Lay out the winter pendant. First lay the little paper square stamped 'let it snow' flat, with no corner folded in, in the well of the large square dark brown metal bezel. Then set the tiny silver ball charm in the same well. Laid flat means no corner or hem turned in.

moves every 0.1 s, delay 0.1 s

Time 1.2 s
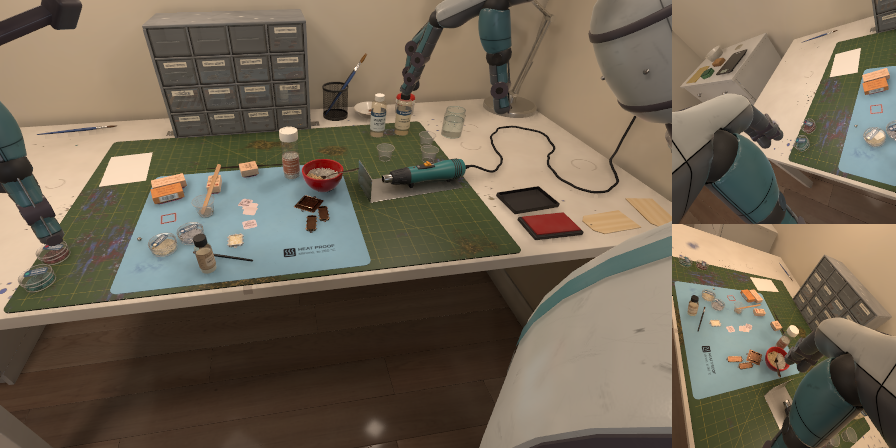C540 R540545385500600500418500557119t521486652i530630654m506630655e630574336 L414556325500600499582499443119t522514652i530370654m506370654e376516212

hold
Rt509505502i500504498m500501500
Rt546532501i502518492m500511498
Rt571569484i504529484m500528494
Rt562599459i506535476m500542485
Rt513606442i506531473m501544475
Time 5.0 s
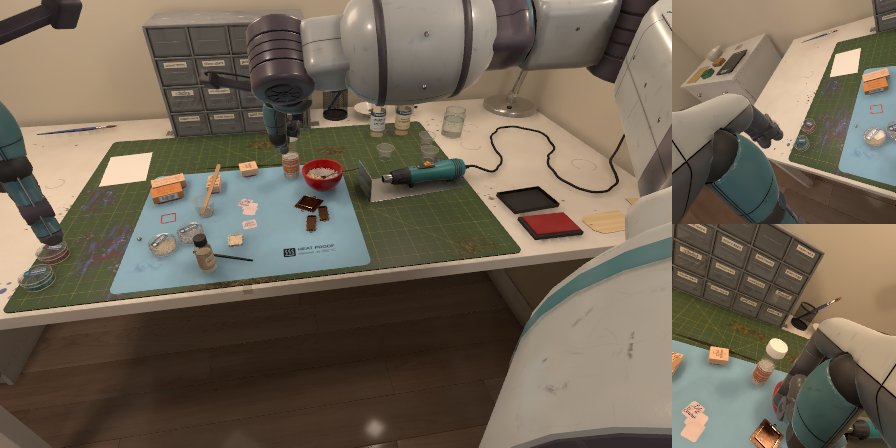C540 R470581408491598517512484598000t530554600i526560654m509555593e587518370 L414556325500600499582499443119t522514652i530370654m506370654e376515212

R465530512502510502500e443488512
R468531511502505501500
R473532510
R481528507
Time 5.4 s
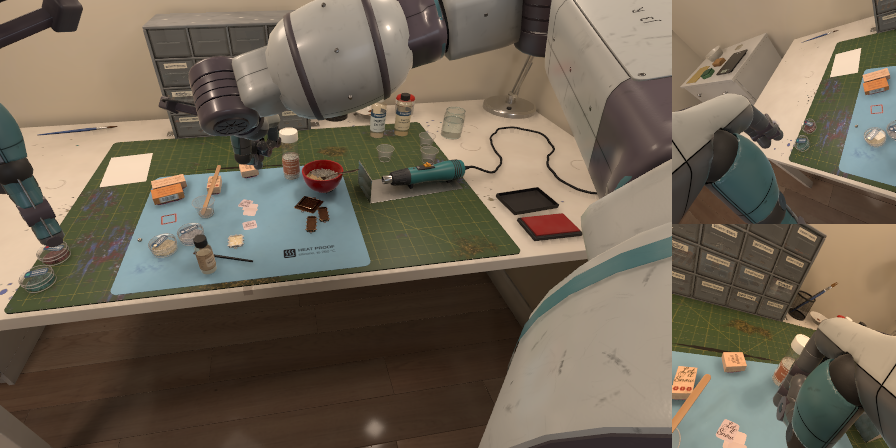C540 R455594413492598520528483594000t530554600i526560654m509555593e563512375 L414556325500600499582499443119t522514652i530370654m506370654e376516212

R486520505
R492511503
R497505501
hold
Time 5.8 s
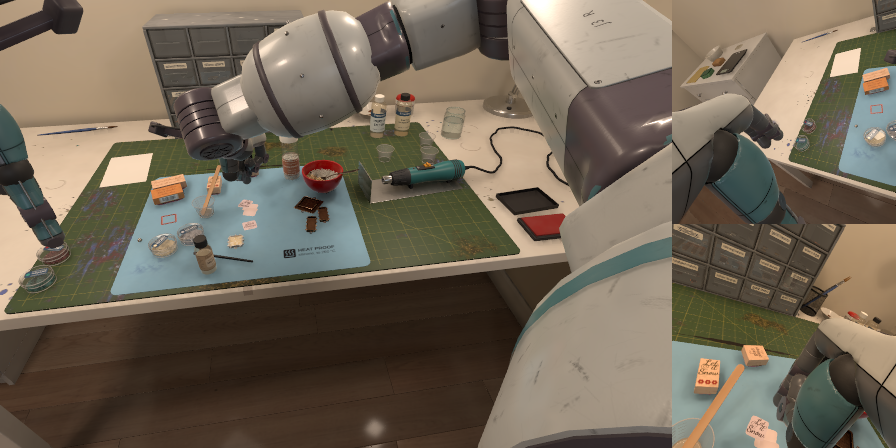C540 R449603415492598521528482594000t530554600i526560654m509555593e553513376 L414557325500600499582499443119t522514652i530370654m506370654e376516212

hold
R500501500
R498508500
R495515501
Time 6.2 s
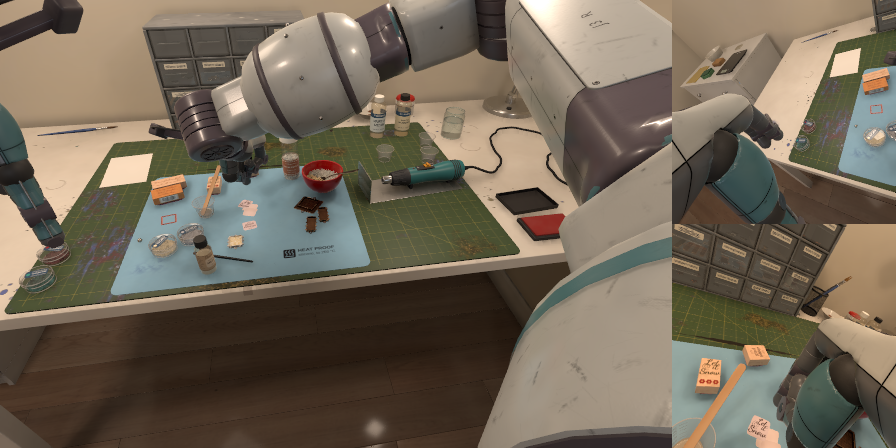C540 R448604416492597521528482594000t530554600i526560654m509555593e553513376 L414557325500600499582499443119t522514652i530370654m506370654e375516212

R494521501
R494522501
R496516501
R499510501
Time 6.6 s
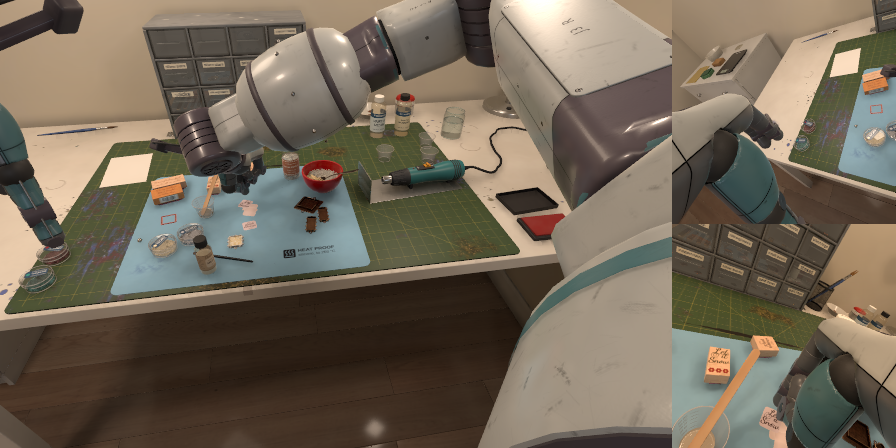C540 R446611416492597521528482594000t530554600i526560654m509555593e548515376 L414557325500600499582499443119t522514652i530370654m506370654e376516212

R499507500
R499507500
R499507500
R499506500
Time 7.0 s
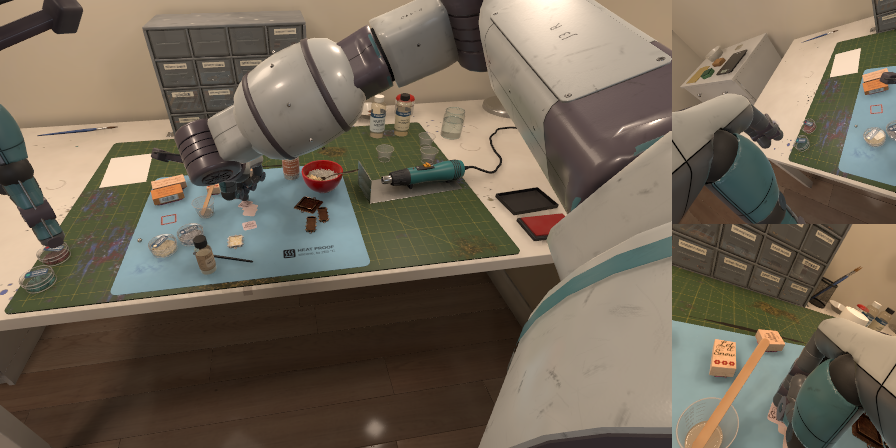C540 R446615416492597521528482594000t530554600i526560654m509555593e546517377 L414557325500600499582499443119t522514652i530370654m506370654e375516212

R499506500
R499506500499500500500
hold
hold
R502506504i500499500
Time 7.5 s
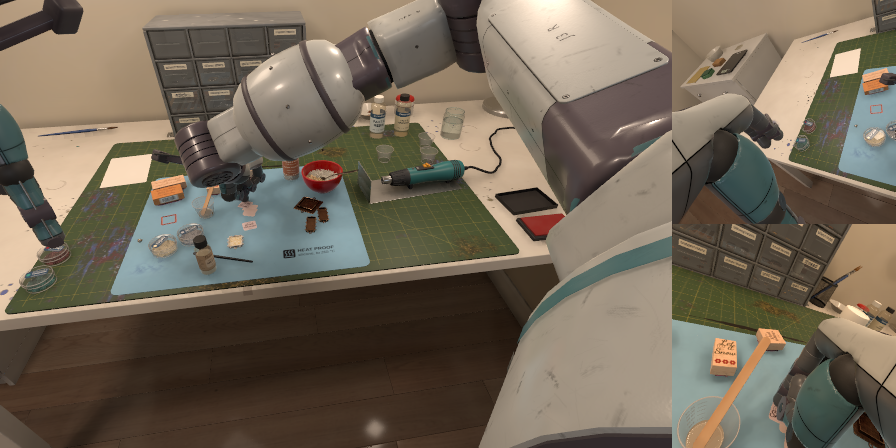C539 R445615416492597521528482594000t530554600i526560654m509555593e545517377 L414556325500600499582499443119t522514652i530370654m506370654e375516212

R505507508
R509507512
R512507514
R514507515i499507503
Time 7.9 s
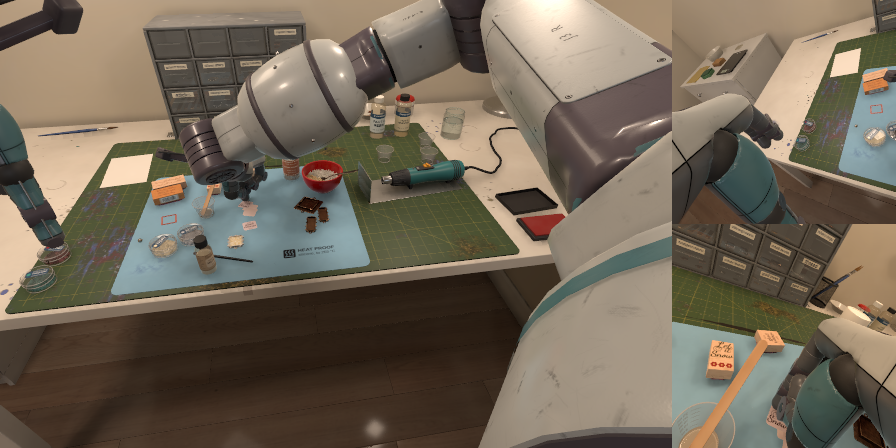C539 R447615419491597521528482594000t530554600i527554651m509555593e547517377 L414556325500600499582499443119t522514652i530370654m506370654e375516212

R513506514i498509503
R511506512i498511504
R509507510
hold
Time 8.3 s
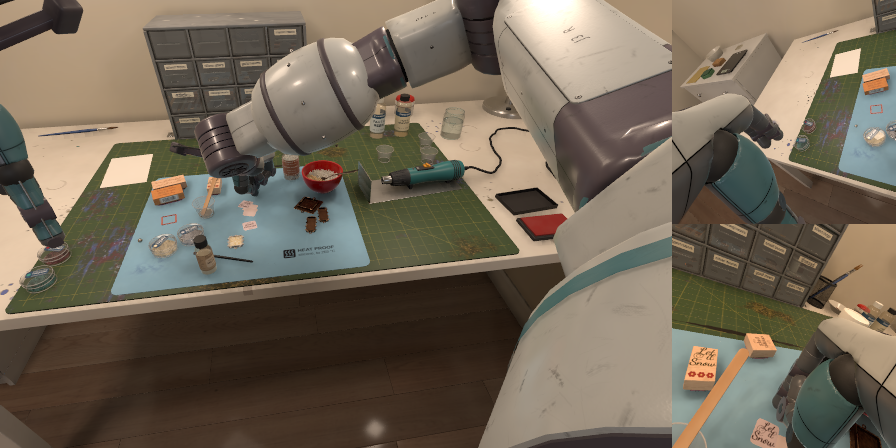C539 R451615424491597520528483594000t530553600i526556652m509555593e551518377 L414556325500600500582499443119t522514652i530370654m506370654e375516212

R505507504i498510503
hold
Ri498512504
R502506502i498510503
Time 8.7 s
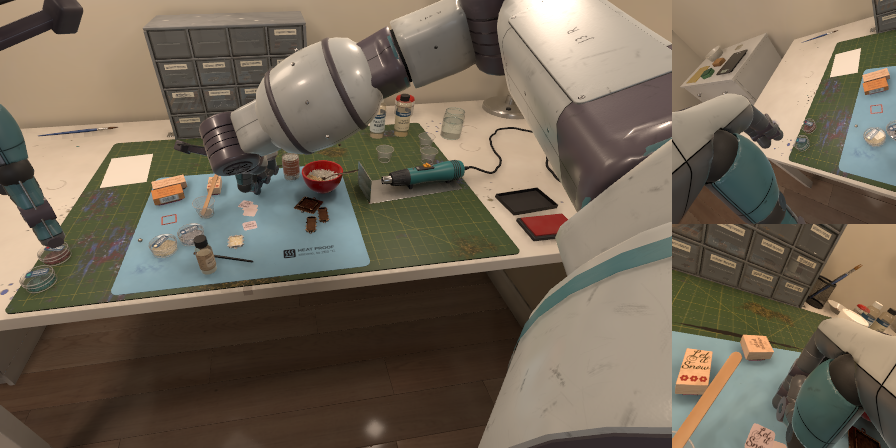C539 R452615425491597521528483594000t530553600i526557653m509555593e552518377 L414556325500600500582499443119t522514652i530370654m506370654e375516212

R501500501i498511503
R500493499501500499500
R495488493505499498500e497499500
R489487484510497497500i500498499e488497500
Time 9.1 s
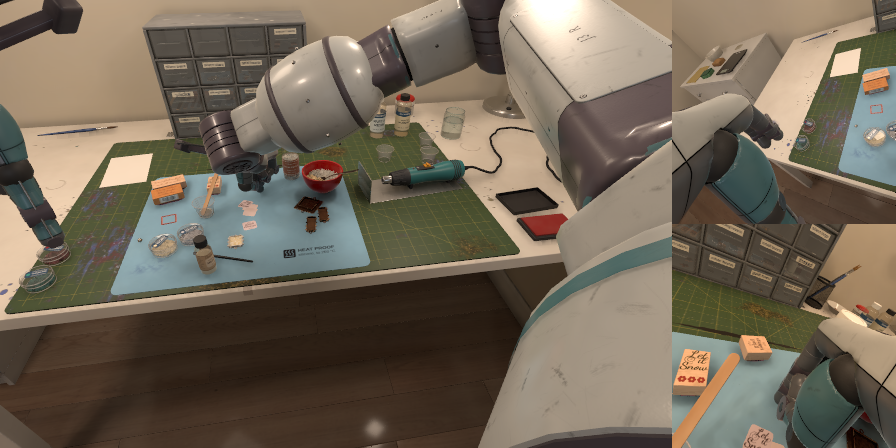C540 R452614424492597521528482594000t530554600i525564655m509555593e553517376 L414557325500600499582499443119t522514652i530370654m506370654e376516211

R486495479514496496500i501496499
R486501479514495496500
R489507484510497497500i500499500
R493509490
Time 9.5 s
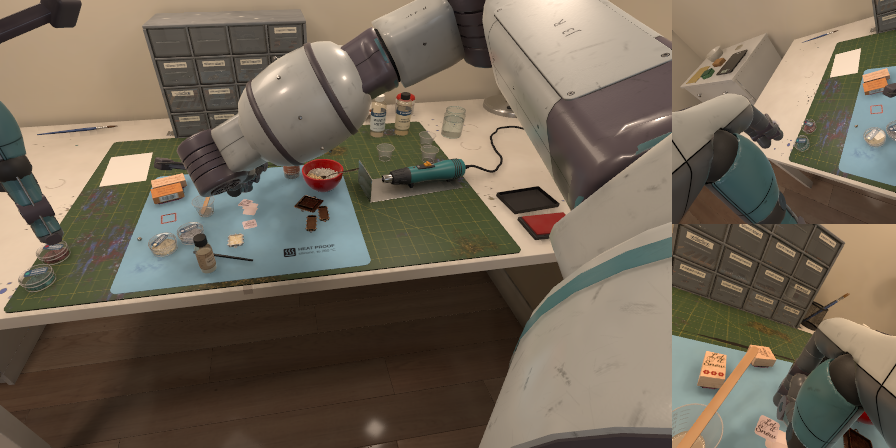C539 R448610417494593537522465591000t530554600i526561654m509555593e546515377 L414555325500600499582499443119t522514652i530370654m506370654e376515212

R496509495501500499500
R498507497
R499506498
R500506498
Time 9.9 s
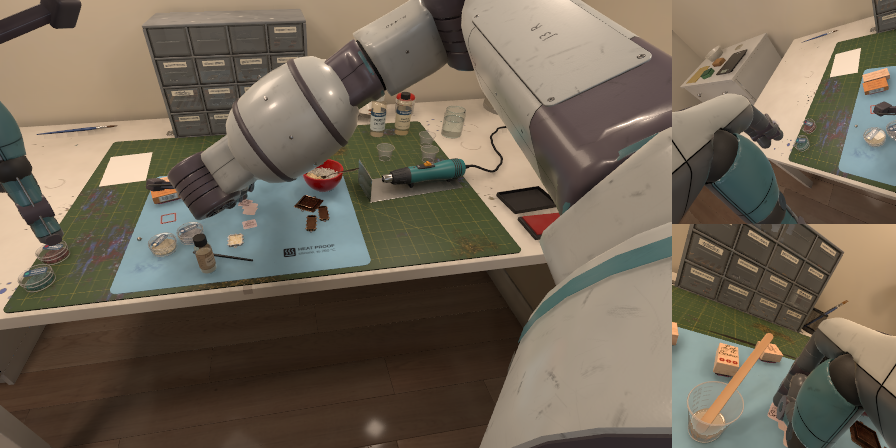C540 R445614414495591541521461590000t530554600i526560654m509555593e541516376 L414556325500600499582499443119t522514652i530370654m506370654e376516212

R500506499
R499506499i500499500
hold
R500506500
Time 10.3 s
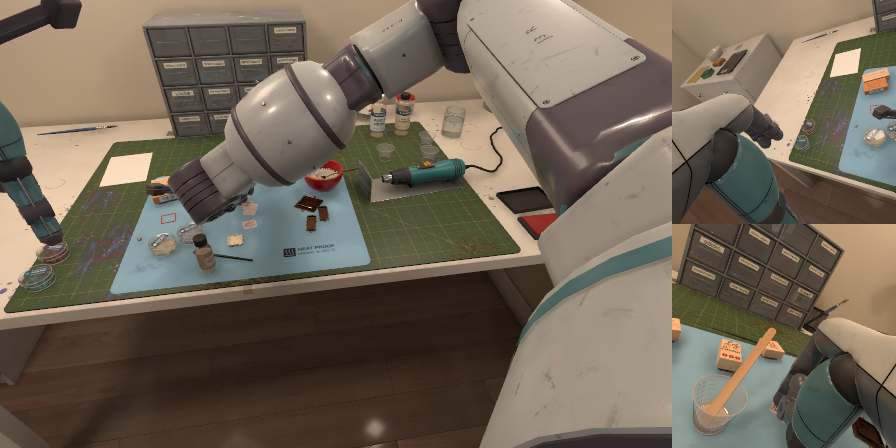C539 R445615414495591541521461590000t530554600i526561654m509555593e539517377 L414556325500600499582499443119t522514652i530370654m506370654e375516212

hold
Ri500497499
R501506502
R503506505
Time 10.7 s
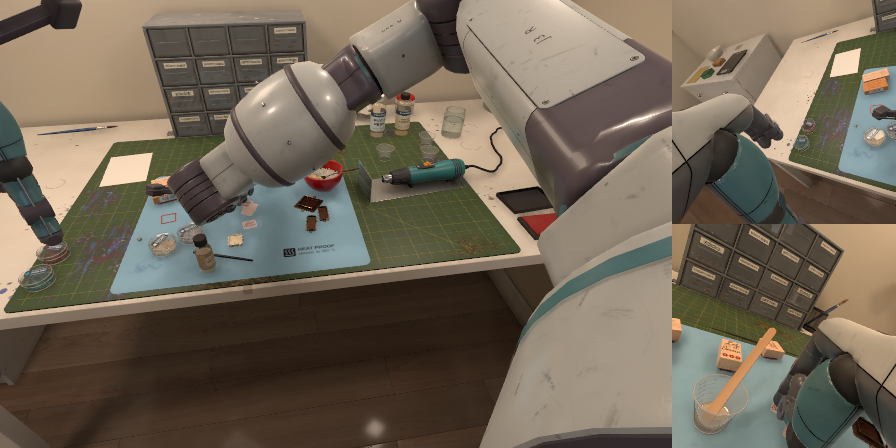C539 R445615414495591541521461590000t530554600i526561654m509555593e539517377 L414556325500600499582499443119t522514652i530370654m506370654e375516212

R506507509
R510507513i500498499
R513508516i500501500
R515508517
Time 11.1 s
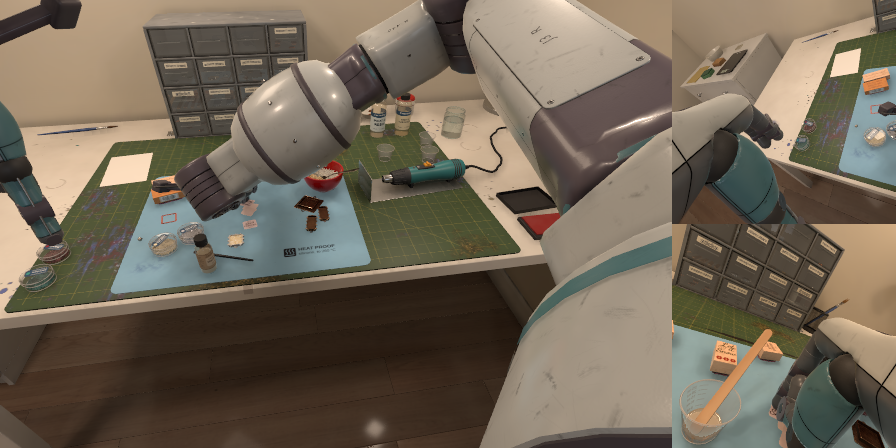C539 R447615417495591541521461590000t530553600i527556652m509555593e542517377 L414556325500600500582499443119t522514652i530370654m506370654e376516212

R515508516i500502501
R513507514
R510508511i499503501
R507508508i499505502
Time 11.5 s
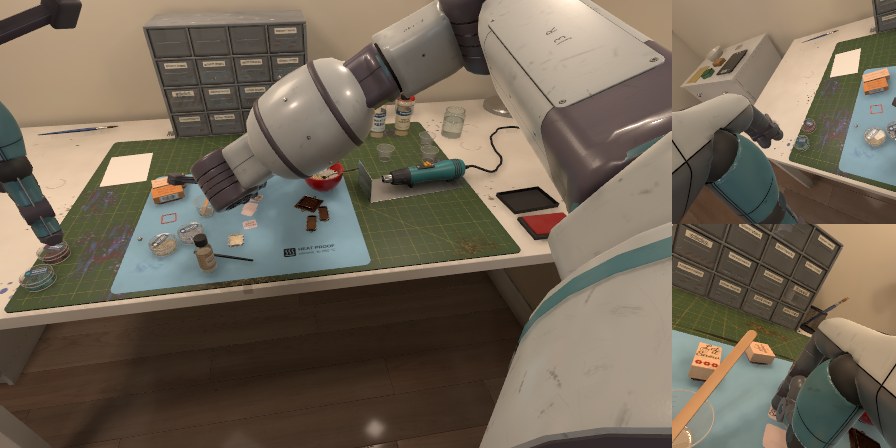C539 R451615422495591541521461590000t529553600i527554652m509555593e547517377 L414556325500600500582499443119t522514652i530370654m506370654e376516212

hold
Ri498507502
Ri498508503
R504508503500500499500i498510504
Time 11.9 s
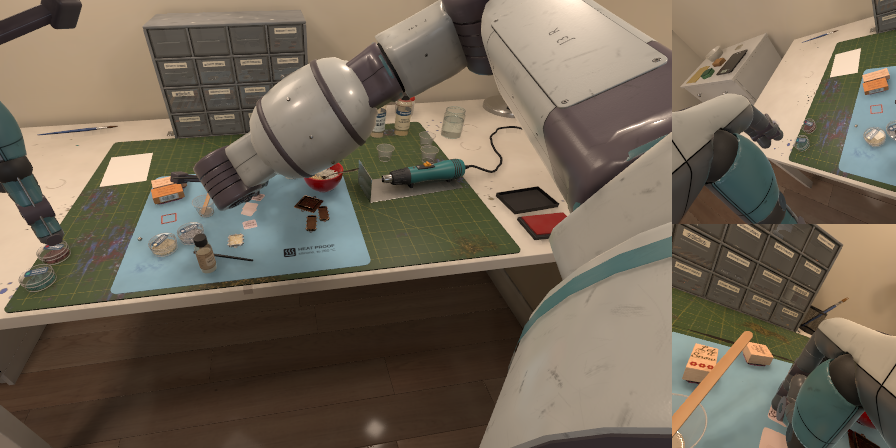C539 R451615423494591541520461590000t530554600i527554651m509555593e548517377 L414556325500600500582499443119t522514652i530370654m506370654e376516212

R505508504i498511504
R507508506i498511504
R507508507i498510503
R507507507
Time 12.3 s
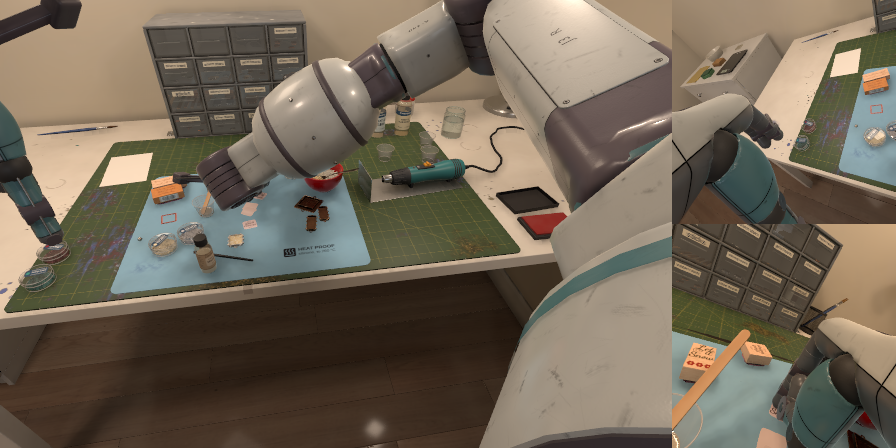C539 R452615424494591541520461590000t530554600i526558653m509555593e548518377 L414556325500600500582499443119t522514652i530370654m506370654e376516212

R505500504i498510503
R503493501
R500486498497501500500
R499483494493502500500i501496499
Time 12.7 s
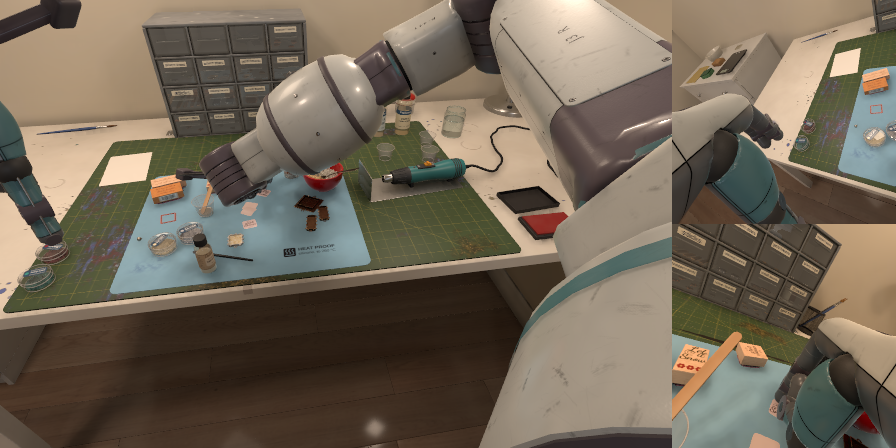C540 R454613424495591540520461590000t530554600i525567656m509555593e550517376 L414556325500600499582499443119t522514652i530370654m506370654e376516211

R500484491488503499500i501493498
R501487491485504499500i501493498
R501490491483504499500
R500490490483504499500
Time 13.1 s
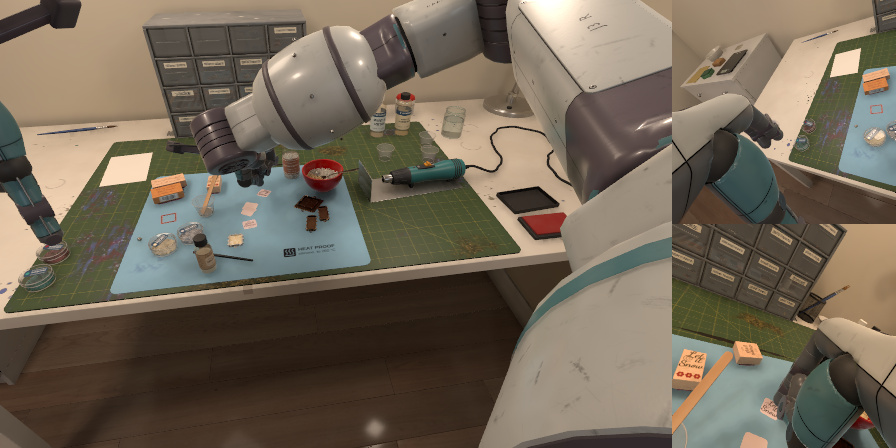C539 R454607420498597524524477594000t530554600i526561654m509555593e554514376 L414556325500600499582499443119t522514652i530370654m506370654e376516212

R500490489484503499500
R500491491486503498500
R500495495491502499500
R500499498
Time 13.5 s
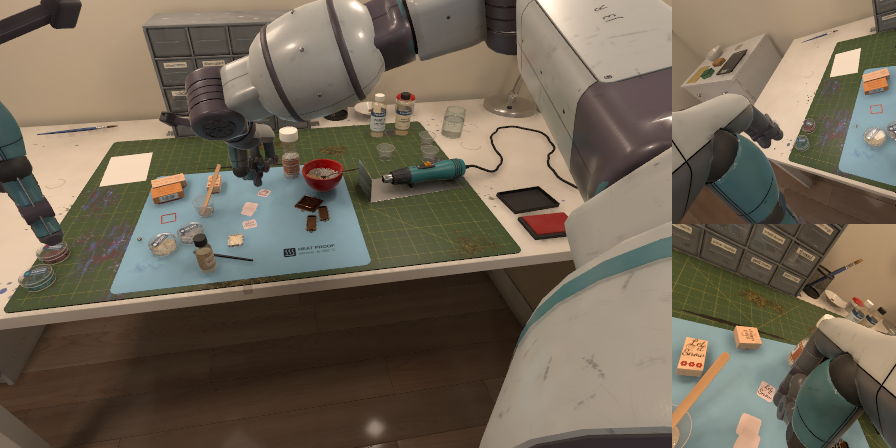C539 R454604415500600503528497596000t530554600i526560654m509555593e555511375 L414556325500600499582499443119t522514652i530370654m506370654e376516212

hold
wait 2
R500500500t500501509i499510502
Rt497491534i496532505
Rt494463551i496554502
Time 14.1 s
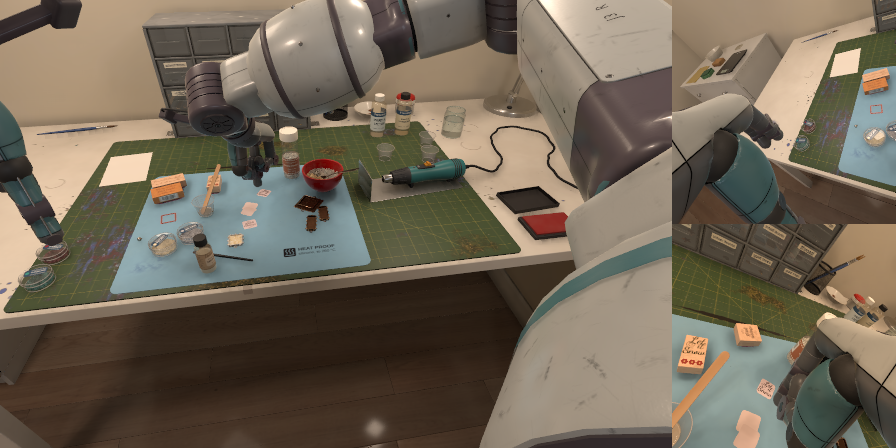C540 R455604415500600502529498596000t530555601i525562654m509555593e555511375 L414556325500600499582499443119t522514652i530370654m506370654e376516212

Rt492435541i497555498
Rt495442518i500539494
Rt498469502i500520495
Rt500488498
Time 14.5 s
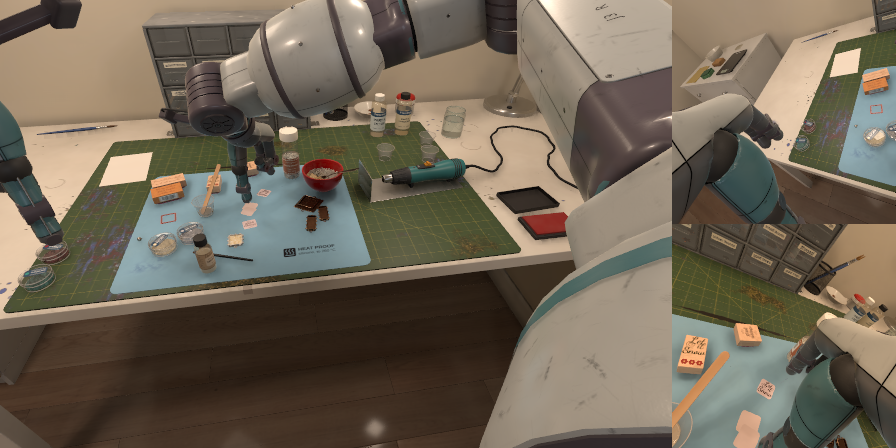C540 R455604415500600502529498596069t522498654i522620656m509555593e555511375 L414556325500600499582499443119t522514652i530370654m506370654e376516212

Rt500496499
hold
Rt500505501i500496501
Rt500509502i500493501
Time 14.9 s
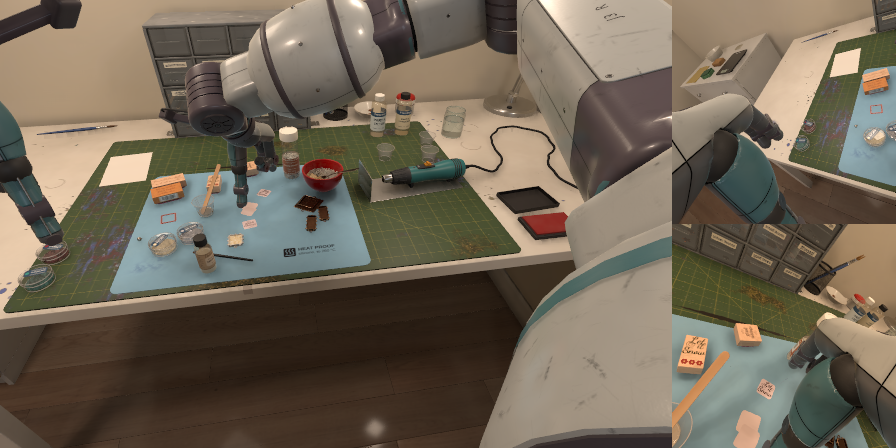C540 R455604415500600502529498596083t522486652i522626654m509555593e555511375 L414556325500600499582499443119t522514652i530370654m506370654e376516212

R501500501t500512501i500491500
R501501502t500511501i500493499
R501501502t500508500
R501501502i500495499
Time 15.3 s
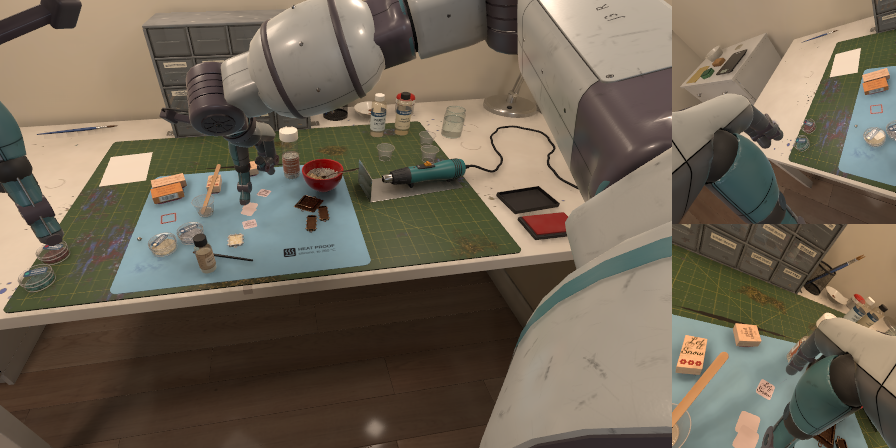C540 R455604415500600502529498596065t522498655i522614656m509555593e555511375 L414556325500600499582499443119t522514652i530370654m506370654e376516212

Rt499501498i499493500
R501500502t499504499i499490495
R501501502500501500500t500508500i501489490
R501501502t500509498i502490485
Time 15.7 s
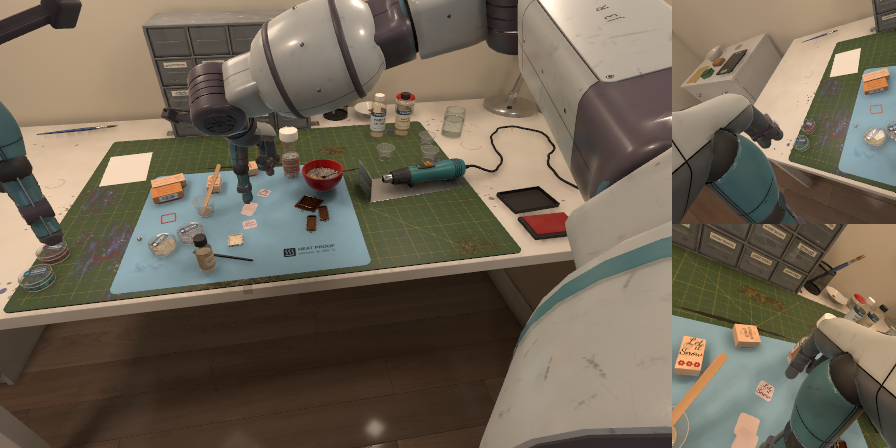C540 R455604416500600502529498596055t521504653i521605654m509555593e556511375 L414556325500600499582499443119t522514652i530370654m506370654e376516212

R501501502t501510493i503492486
R501501502t502511485i502492491
R501501502t503510482i502491496
R501501503t501509487i500497499
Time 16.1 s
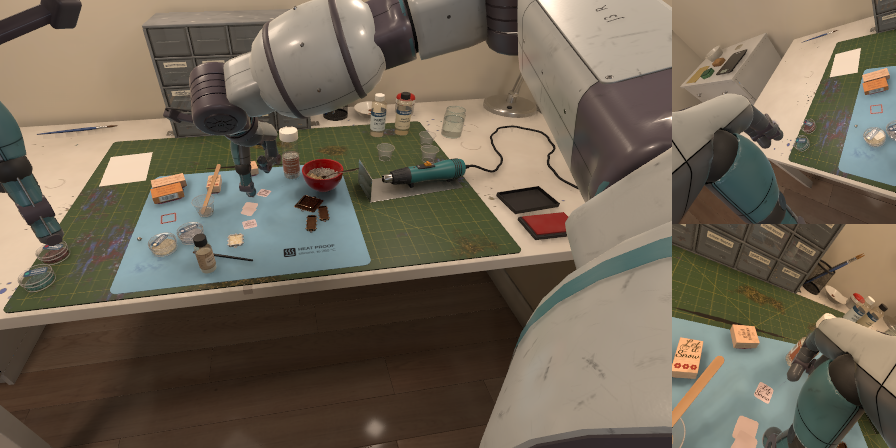C540 R456604417500600502530498595035t523517646i524591636m509555593e556512375 L414556325500600499582499443119t522514652i530370654m506370654e376516212

R501501503t500508494i500497500
R502501503t499501501i500498499
R502501502t500505502i501491497m500500497
R502501503t500498499i500499500m499500500
